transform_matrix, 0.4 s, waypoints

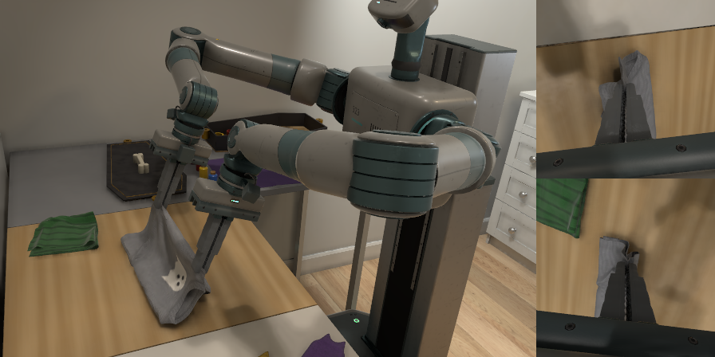R 587 -137 861, 36 1 -93, -93 -4 -36, 3. L 573 137 861, 37 1 -93, 93 5 37, 4. Base. Camera 804 915 1423, -38 -82 -42, -92 40 6
right matrix: 0.043 -0.932 0.359 0.587 -0.999 -0.043 0.007 -0.137 0.009 -0.359 -0.933 0.861; gripper: 0.003
left matrix: -0.046 0.930 0.365 0.573 0.999 0.047 0.005 0.137 -0.012 0.365 -0.931 0.861; gripper: 0.004
base: 0.000 0.000 0.000

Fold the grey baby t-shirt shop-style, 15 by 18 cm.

right matrix: 0.042 -0.896 0.442 0.568 -0.999 -0.044 0.006 -0.137 0.014 -0.442 -0.897 0.834; gripper: 0.000
left matrix: -0.044 0.893 0.448 0.553 0.999 0.046 0.008 0.137 -0.013 0.448 -0.894 0.835; gripper: 0.000
